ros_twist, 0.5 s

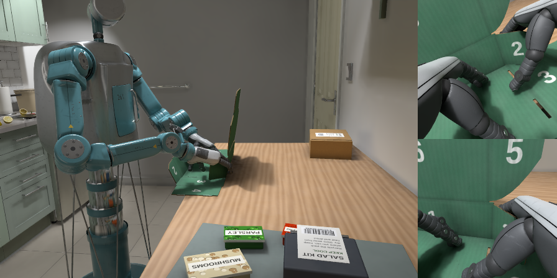R 491 -130 882, 20 66 -73, 97 -22 7, 84, tips 15 -3 124, 22 97 126, 4 96 125. L 444 -70 868, 2 -38 -93, -100 7 -5, 96, tips 16 10 124, 21 -102 125, 5 -102 125. Base. Camera 585 -1217 1230, -10 97 -21, 99 10 -4

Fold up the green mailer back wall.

right_twist: {linear: {x: -0.004, y: 0.000, z: -0.023}, angular: {x: -0.12, y: -0.23, z: -0.05}}
right_gripper: {position: 0.082}
right_thumb: {thumb_x: 0.000, thumb_y: 0.000, thumb_z: 0.000}
right_index: {index_x: 0.000, index_y: 0.000, index_z: 0.000}
right_middle: {middle_x: 0.000, middle_y: 0.000, middle_z: 0.000}
left_twist: {linear: {x: 0.000, y: 0.000, z: 0.000}, angular: {x: 0.00, y: 0.00, z: 0.00}}
left_gripper: {position: 0.096}
left_thumb: {thumb_x: 0.000, thumb_y: 0.000, thumb_z: 0.000}
left_index: {index_x: 0.000, index_y: 0.000, index_z: 0.000}
left_middle: {middle_x: 0.000, middle_y: 0.000, middle_z: 0.000}
cmd_vel: {linear: {x: 0.000, y: 0.000}, angular: {z: 0.000}}
